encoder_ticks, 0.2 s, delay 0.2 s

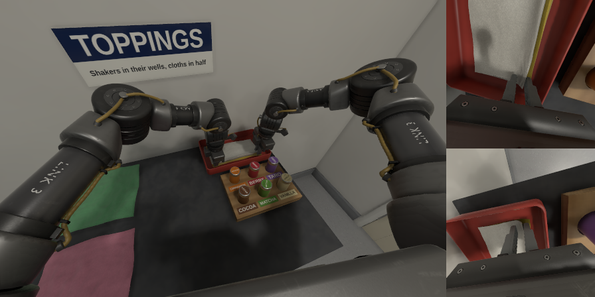R joints 103 28 -125 90 -56 4 52, 605 -260 32, 16 3 -99, -97 -17 -16, 15. L joints 97 -12 -115 69 -68 6 92, 569 -42 30, 16 3 -99, -97 -17 -16, 18. Torso joints 671. Base. Head -9 46. Camera 130 -12 568, 69 -10 -72, -15 -99 0
3219,2371,627,3073,1416,2094,2640,15,3151,1915,744,2834,1275,2119,3094,18,671,0,0,2048,1949,2570

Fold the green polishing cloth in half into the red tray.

3225,2372,629,3073,1410,2102,2641,29,3156,1915,748,2834,1270,2126,3093,29,671,0,0,2048,1950,2570
